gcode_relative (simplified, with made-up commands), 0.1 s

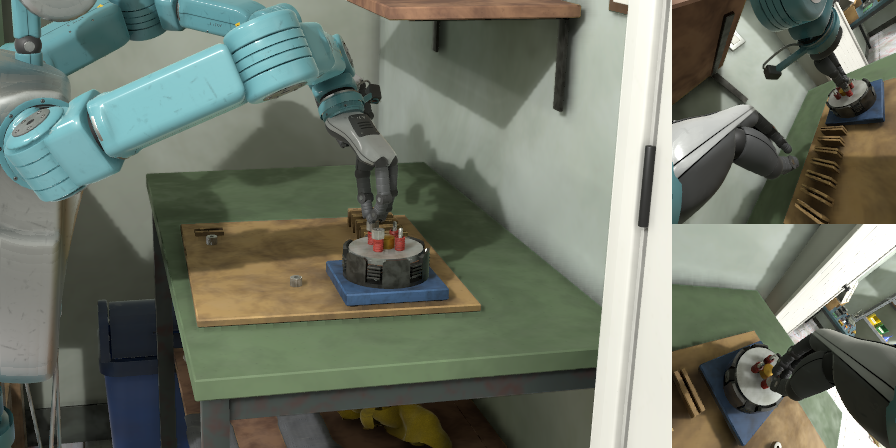R 555 -279 120, -1 -1 -100, 11 -99 1, 6, tips 15 37 125, 24 57 126, 7 58 126. L 625 -66 175, 14 -21 -97, -53 81 -26, 1, tips 16 -35 124, 16 -59 125, 7 -43 74. Base. Camera -154 -1614 561, 42 86 -29, 90 -44 1

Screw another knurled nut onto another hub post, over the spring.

T1 G91 G1 X0.0 Y0.0 Z0.4 A0.0 B0.1 C10.8 S6.9
T1 M100 (middle) -0.2 -1.5 -0.4
T2 G91 G1 X0.0 Y0.0 Z0.0 A0.0 B0.0 C0.0 S1.4
